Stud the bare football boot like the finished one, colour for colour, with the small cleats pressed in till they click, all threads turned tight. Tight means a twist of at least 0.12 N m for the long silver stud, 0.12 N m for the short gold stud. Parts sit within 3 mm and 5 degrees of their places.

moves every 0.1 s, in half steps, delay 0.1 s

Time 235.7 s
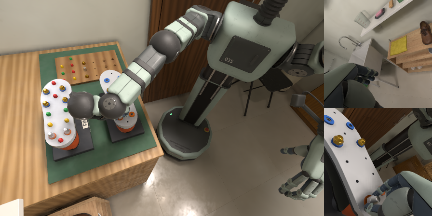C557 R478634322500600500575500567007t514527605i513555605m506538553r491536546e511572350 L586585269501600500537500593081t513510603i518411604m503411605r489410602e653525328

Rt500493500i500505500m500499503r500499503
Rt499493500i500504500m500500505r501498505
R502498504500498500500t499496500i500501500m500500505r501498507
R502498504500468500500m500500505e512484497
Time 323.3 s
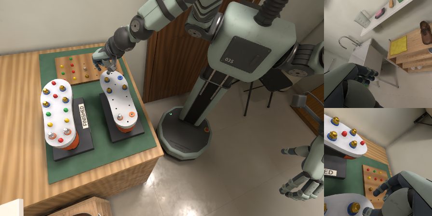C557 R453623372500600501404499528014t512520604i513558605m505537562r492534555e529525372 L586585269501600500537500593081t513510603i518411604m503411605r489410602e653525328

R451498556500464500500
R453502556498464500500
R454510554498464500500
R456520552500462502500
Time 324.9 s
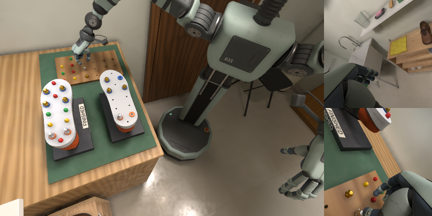C557 R419656409500600501430501429014t512520604i513558605m505537562r492534555e480560421 L585585269501600500537500593081t513510603i518411604m503411605r489410602e653525327

R493532513498480500500
R499522506500488502500
R502514502
R502508502
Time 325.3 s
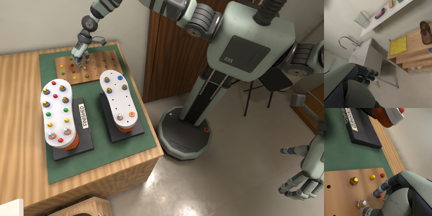C557 R417663411499600501440501420014t512520604i513558605m505537562r492534555e478568425 L586585269501600500537500593081t513510603i518411604m503411605r489410602e653526327

hold
R504500500
hold
hold
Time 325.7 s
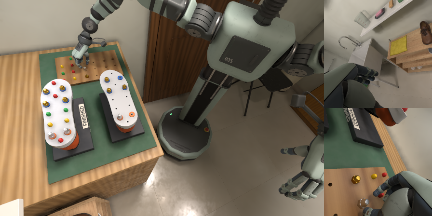C557 R417664411499600501440501420014t512520604i513558605m505537562r492534555e478568425 L586585269501600500537500593081t513510603i518411604m503411605r489410602e653526327

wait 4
R504496500
hold
hold
R502498502
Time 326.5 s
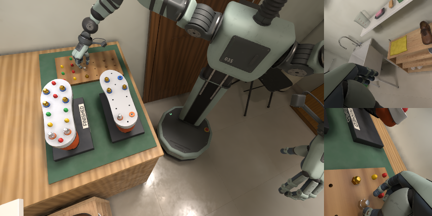C557 R418663411499600501440501420014t512520604i513558605m505537562r492534555e478568425 L586585269501600500537500593081t513510603i518411604m503411605r489410602e653525327

R502502502
R500508502
R500516502
R500522502
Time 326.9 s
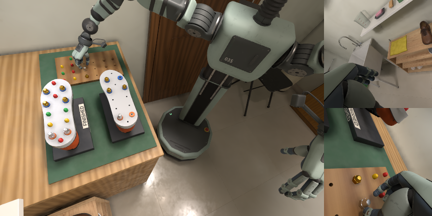C557 R417666411499600501440501420014t512520604i513558605m505537562r492534555e477570426 L586585269501600500537500593081t513510603i518411604m503411605r489410602e653525327

R500520502
R502514502498500500500
R504508502
R504504502500500500500
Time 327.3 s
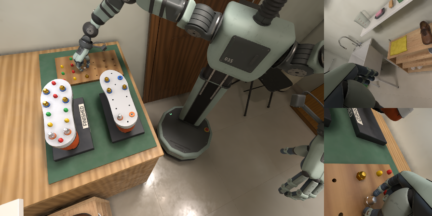C557 R417670411499600501440500420014t512520604i513558605m505537562r492534555e477573427 L586585269501600500537500593081t513510603i518411604m503411605r489410602e653526327

R502502502
hold
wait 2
Rt501504500i500496500
hold
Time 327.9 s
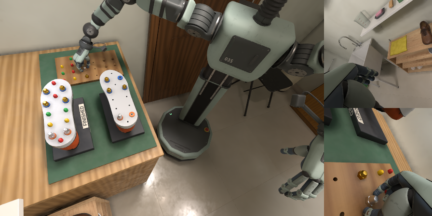C557 R417670411499600501440500420014t512521604i513558605m505537562r492534555e477574427 L586585269501600500537500593081t513510603i518411604m503411605r489410602e653526327

Ri500496500
Rt500503500i500496500
Ri500496500
Rt500503500i500496500
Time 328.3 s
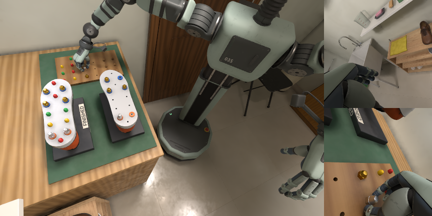C557 R417670411499600501440500420008t513525604i513553605m505537562r492534555e477574427 L586585269501600500537500593081t513510603i518411604m503411605r489410602e653526327

Ri501495500
Rt500501500i500498499
Rt500505499i501494498m500500499r500500499
Rt500507498i501492497m500500497r500500497
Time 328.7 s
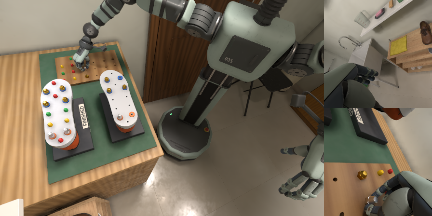C557 R417670411499600501440500420006t513525604i513551605m505537562r492534555e477574427 L586585269501600500537500593081t513510603i518411604m503411605r489410602e653525327

Ri501493498
Rt501508498i501492498m500500497
Rm500500497r500500498
Rr500500498
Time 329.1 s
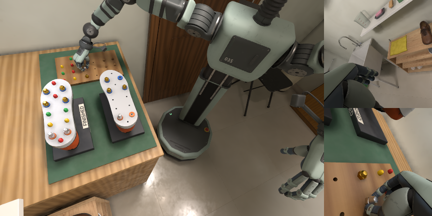C557 R417670411499600501440500420005t513526604i513551605m505537558r492534552e477574427 L586585269501600500537500593081t513510603i518411604m503411605r489410602e653525327

Rm500500497r500500498
R504490502
R504480502m500500498r500500498
R504470500m500500498
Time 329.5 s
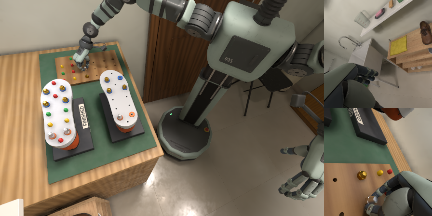C557 R417669411500600501440500420005t513526604i513551605m506537555r492534550e477572427 L585585269501600500537500593081t513510603i518411604m503411605r489410602e653526327

R506460498
R513448491m500500498r500501498
R520440480500502500500
R533430463
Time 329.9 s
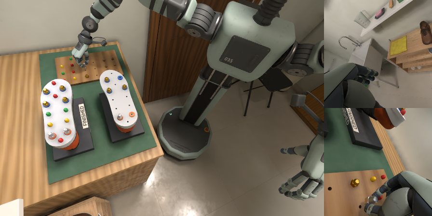C557 R419658409499600501439500421005t513526604i513551605m506537553r492535548e479563421 L586585269501600500537500593081t513510603i518411604m503411605r489410602e653525327

R546424452
R550420448m500501499r500501499
R548418450500502500500
R546416454e551424462
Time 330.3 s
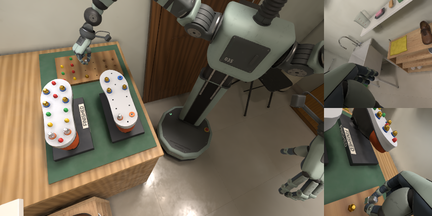C557 R429641397499600501438500421005t513526604i513551605m506538552r492535547e487544410 L586585269501600500537500593081t513510603i518411604m503411605r489410602e653525327

R544416454
R544418454500502498500
R548424450
R557444437
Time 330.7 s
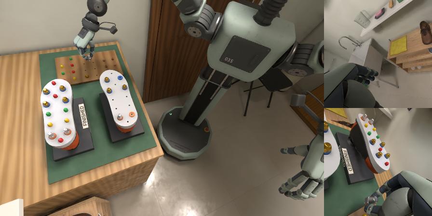C557 R440622384499600501437500422005t513526604i513551605m506538552r492536547e500529401 L586585269501600500537500593081t513510603i518411604m503411605r489410602e653525327

R566466428500502500500
R570484424
R570496422
R570500424
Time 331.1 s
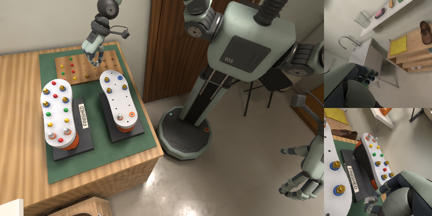C557 R453619369499600501436500423005t513526604i513551605m506538552r492536547e514523390 L586585269501600500537500593081t513510603i518411604m503411605r489410602e653525327

R570498424500502500500
R570498424
R572498424500502500500
R572498424
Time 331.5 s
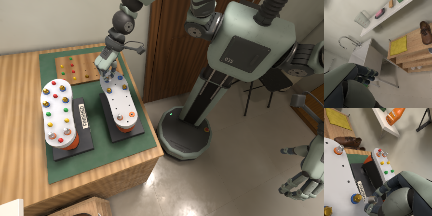C557 R468620351499600501435500424005t513526604i513551605m506538552r492536547e529522378 L586585269501600500537500593081t513510603i518411604m503411605r489410602e653525327

R570500422500502500500
R568500422
R568502426e564510473
R557512437500502500500e535504489
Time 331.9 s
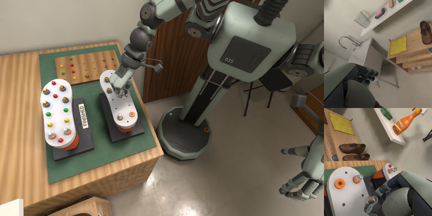C557 R483620334499600501435500424005t513526604i513551605m506538552r492536547e545524369 L586585269501600500537500593081t513510603i518411604m503411605r489410602e653525328

R542524452e508504495
R524528474498502500500e488506495
R507528491e481508488
R500524500e485512485
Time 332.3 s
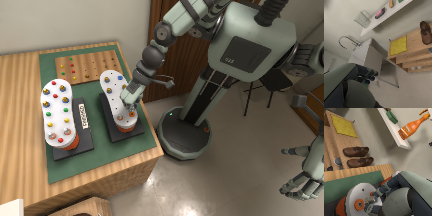C557 R489626327499600501433500425005t513526604i513551605m506538552r492536547e545525368 L586585269501600500537500593081t513510603i518411604m503411605r489410602e653525328

R500518502
hold
hold
hold
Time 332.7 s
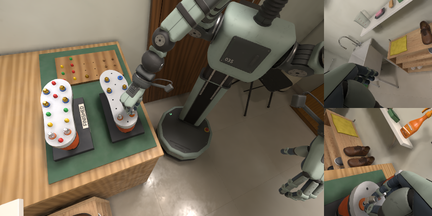C557 R489629327499600501434500425005t513526604i513551605m506538552r492536547e544526367 L586585269501600500537500593081t513510603i518411604m503411605r489410602e653525328

hold
R500500502
hold
R500498502
R498496502
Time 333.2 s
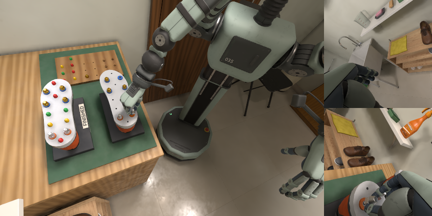C557 R489629327499600501434500425005t513526604i513551605m506538552r492536547e544526367 L586585269501600500537500593081t513510603i518411604m503411605r489410602e653525328

R498496502500502500500
hold
R500498502
hold
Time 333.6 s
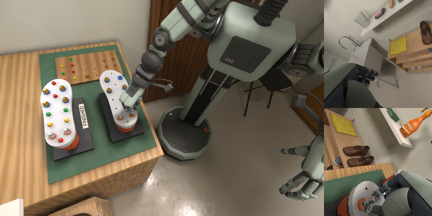C557 R489629327499600501433500426005t513526604i513551605m506538552r492536547e544526367 L586585269501600500537500593081t513510603i518411604m503411605r489410602e653525328

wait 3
R498500504
hold
R500500504
hold
